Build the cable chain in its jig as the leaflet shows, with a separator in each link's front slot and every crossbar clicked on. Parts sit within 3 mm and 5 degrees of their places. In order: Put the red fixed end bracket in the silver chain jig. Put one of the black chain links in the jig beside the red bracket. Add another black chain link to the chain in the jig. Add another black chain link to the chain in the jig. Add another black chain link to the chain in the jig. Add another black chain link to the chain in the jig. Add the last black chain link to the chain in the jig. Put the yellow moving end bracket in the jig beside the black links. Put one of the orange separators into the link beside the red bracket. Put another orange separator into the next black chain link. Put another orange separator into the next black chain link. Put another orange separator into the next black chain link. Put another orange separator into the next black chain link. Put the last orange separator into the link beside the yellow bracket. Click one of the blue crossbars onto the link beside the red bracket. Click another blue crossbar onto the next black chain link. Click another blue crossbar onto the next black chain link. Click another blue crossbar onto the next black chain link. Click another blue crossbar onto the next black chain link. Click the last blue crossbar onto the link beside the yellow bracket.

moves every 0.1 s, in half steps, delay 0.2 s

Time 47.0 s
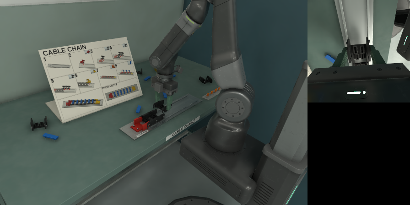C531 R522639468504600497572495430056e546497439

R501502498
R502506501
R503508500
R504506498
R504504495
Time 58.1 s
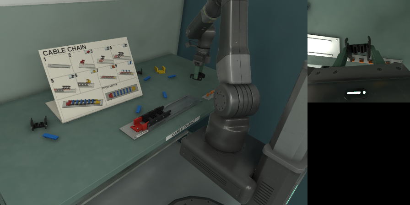C531 R566630530499600499542501591056e566502469

R431498398497438500500
R431500398496438502500
R431500398496438502500
R432500401497438500500
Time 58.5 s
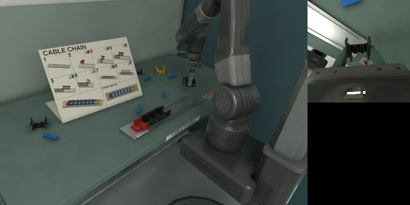C531 R552630509501600497497503600056e562497456

R433498402497438500500
R436500405499440502500
R443506416499444502500
R453514432497450500500
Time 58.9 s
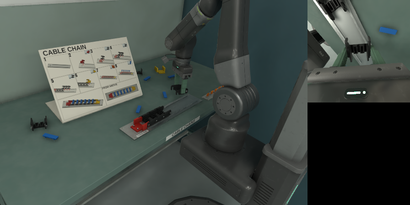C531 R538630488503600497452504588056e559494443

R465522452497464500500
R477530468497476500500
R487528484499488502500
R494524495
